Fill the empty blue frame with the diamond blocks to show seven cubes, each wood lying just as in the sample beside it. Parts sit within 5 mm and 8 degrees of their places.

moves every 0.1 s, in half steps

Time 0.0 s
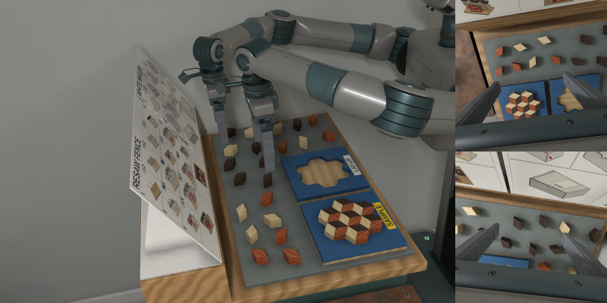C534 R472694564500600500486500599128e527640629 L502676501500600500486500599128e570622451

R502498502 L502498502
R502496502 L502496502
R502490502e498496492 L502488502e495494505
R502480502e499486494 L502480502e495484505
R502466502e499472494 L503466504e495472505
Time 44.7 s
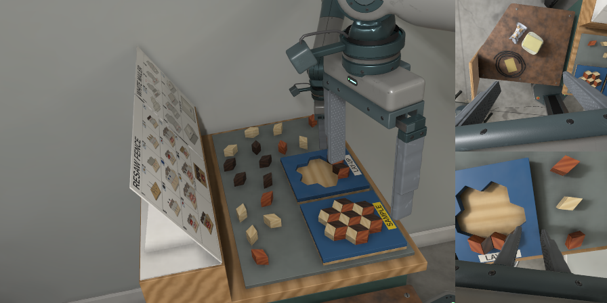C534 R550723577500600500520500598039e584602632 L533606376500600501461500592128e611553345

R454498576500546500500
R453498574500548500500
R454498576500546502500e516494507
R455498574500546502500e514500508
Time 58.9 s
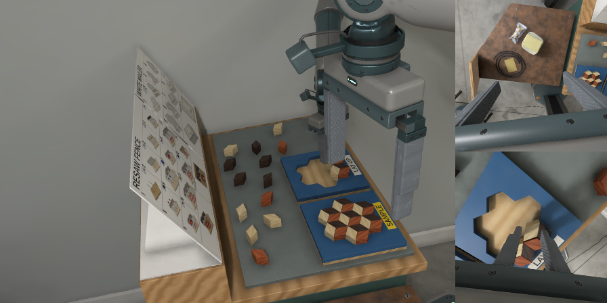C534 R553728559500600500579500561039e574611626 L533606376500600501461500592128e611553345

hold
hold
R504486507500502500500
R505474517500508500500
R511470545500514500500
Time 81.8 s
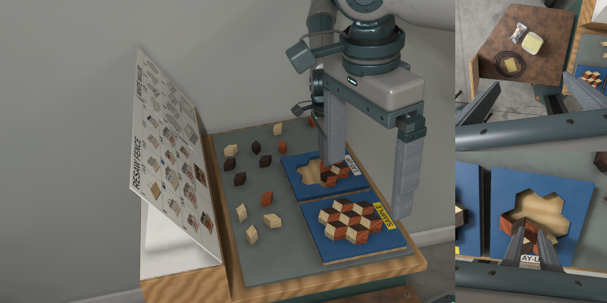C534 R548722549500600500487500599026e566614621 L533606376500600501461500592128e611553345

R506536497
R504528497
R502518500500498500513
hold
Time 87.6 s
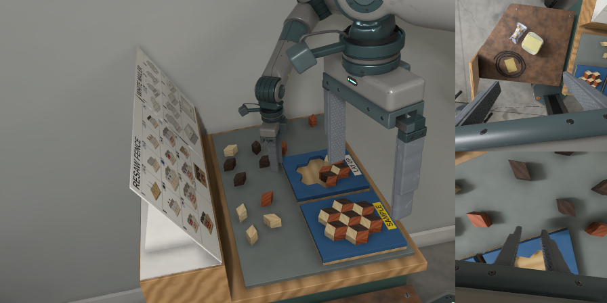C534 R509725554500600500529500596039e556617613 L533606376500600500461500592128e612553345

R402500501500450500500
R402500501500450502500
R402500499500450502500
R404498500500450502500
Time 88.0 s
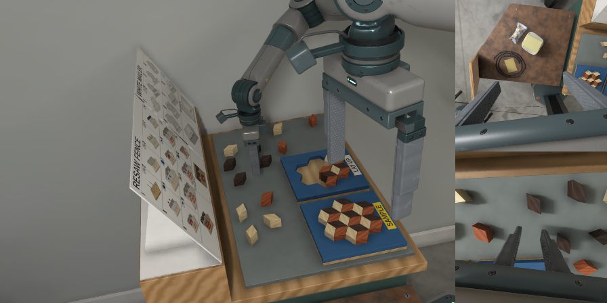C534 R493726554501600500502500600039e549619606 L533606376500600500461500592128e612553345

R420498499500458502500
R439498500500468502500
R464498501500480502500
hold
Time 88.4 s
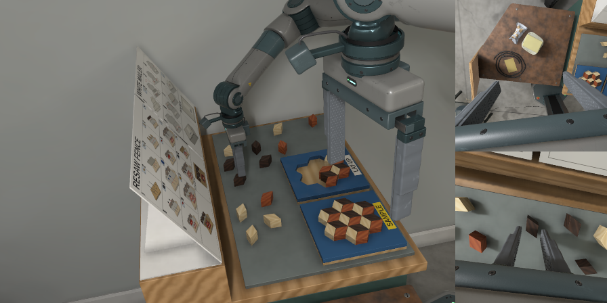C534 R482726554501600500482501598039e544621600 L533607376500600501461500592128e612553345

hold
hold
hold
R502498498
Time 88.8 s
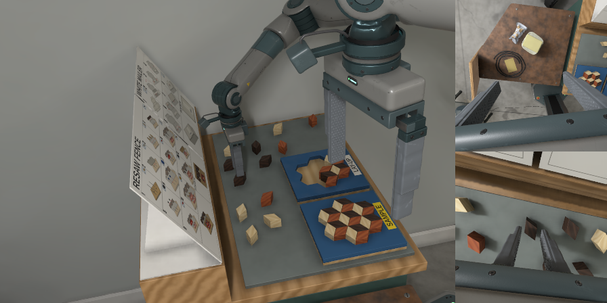C534 R481726555500600500480500598039e544621600 L533606376500600501461500592128e612553345

R502508498
R504524497
R504532499
R504526499
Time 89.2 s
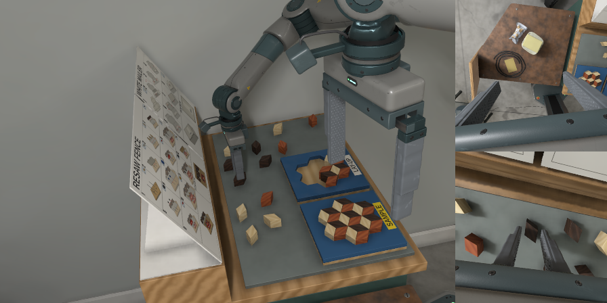C534 R481730554500600500480500598039e543623599 L533606376500600501461500592128e612553345

R504514499
R502504500500502502500
hold
hold
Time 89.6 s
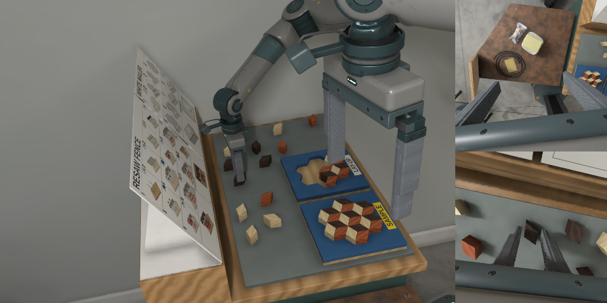C534 R481731554500600500481500598039e543624598 L533606376500600501461500592128e612553345

R504498499500500500475
hold
hold
hold
R504486499500502500500e493490495
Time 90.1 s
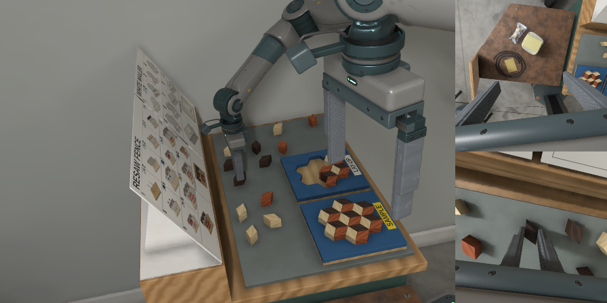C534 R481731554500600500481500598026e543624598 L533606376500600501461500592128e612553345

R506466499500508500500
R514444499500518500500
R528432499500530500500
R553436500500540500500
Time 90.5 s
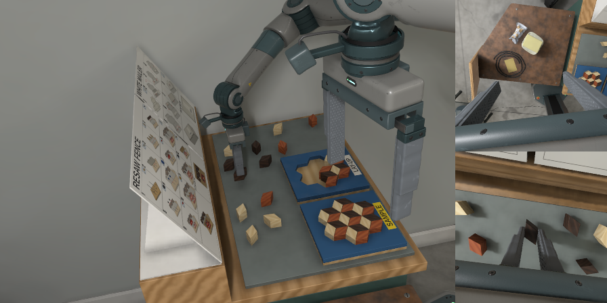C534 R482725554500600500489500599026e544620601 L533607376500600501461500592128e612553345

R582450502500546500500
R604466502500550500500
R616480502500550500500
R622490500500550498500
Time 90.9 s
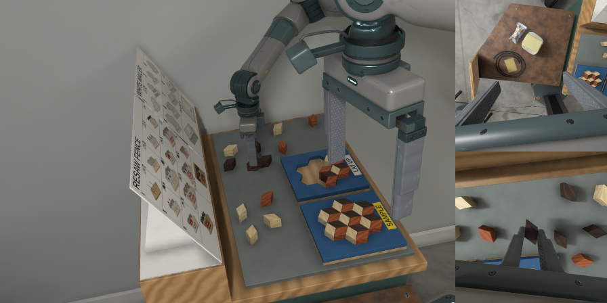C534 R496718555499600500515500599026e552616610 L533606376500600501461500592128e612553345

R624496500500550498500
R625498502500550498500
R625498502500550498500
R625498502500550498500
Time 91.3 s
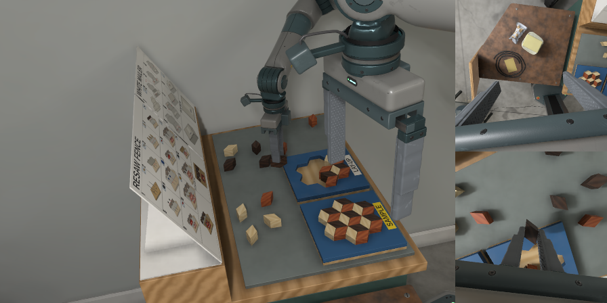C534 R515718555499600500541500591026e560613618 L533606376500600501461500592128e612553345

R625496502500550498500
R622496500500550500500
R622498500500550500500
R612500500500548500500
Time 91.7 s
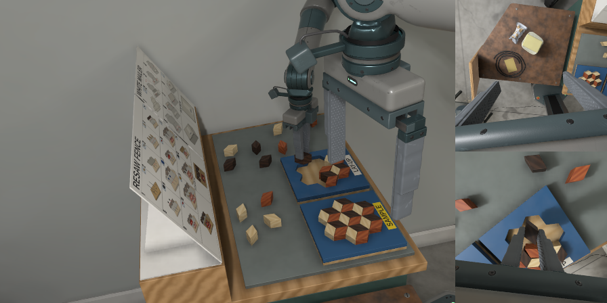C534 R534718556499600501564500577026e568611623 L533606376500600501461500592128e612553345

R592506500498542498500
R564506502498532498500
R536504499500520498500
hold
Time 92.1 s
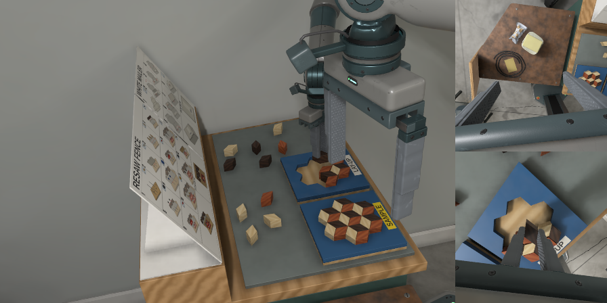C534 R546719556500600500578500562026e572610626 L533606376500600501461500592128e611553345

hold
hold
R502498500
hold
R502502500
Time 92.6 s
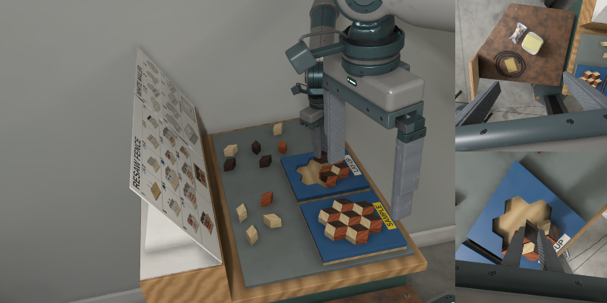C534 R547719556500600500579500561026e572610625 L533606376500600501461500592128e611553345

R502506500
R506518497
R509528494
R511536496
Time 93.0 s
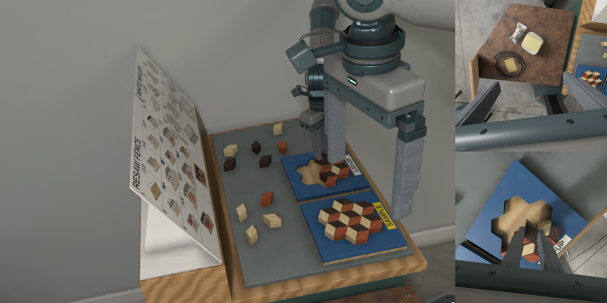C534 R547722556500600500579500561026e571611625 L533606376500600501461500592128e611553345

R509536496
R506528497
R504518497500500502513
hold
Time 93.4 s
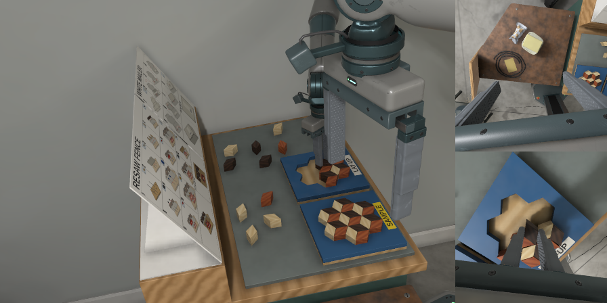C534 R548727555500600500579500561039e569614623 L533606376500600501461500592128e611553345

hold
hold
hold
hold
R504486509500504500500
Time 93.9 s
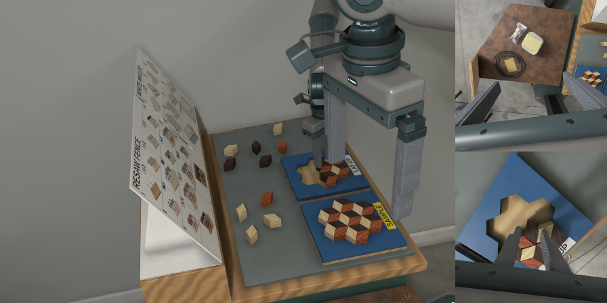C534 R548728555500600500579500561039e569614623 L533606376500600501461500592128e611553345

R504474522500506500500
R504470554500512500500
R507474586500516500500
R509484617500518500500
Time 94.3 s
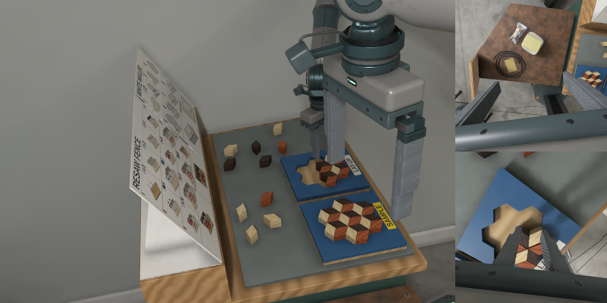C534 R548724564500600500583500556039e575609627 L533606376500600501461500592128e611553345

R508492635500518500500
R508496643500518500500e587442536 Le493502504
R508496647500520500500
R508496645500520500500
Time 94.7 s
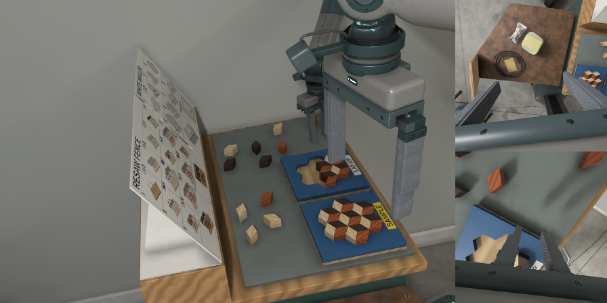C534 R549723587500600500588500547039e588599633 L533606376500600501461500592128e611553345

R510498647500520500500
R510498647500520500500
R509498649500520502500
R507496649500520502500
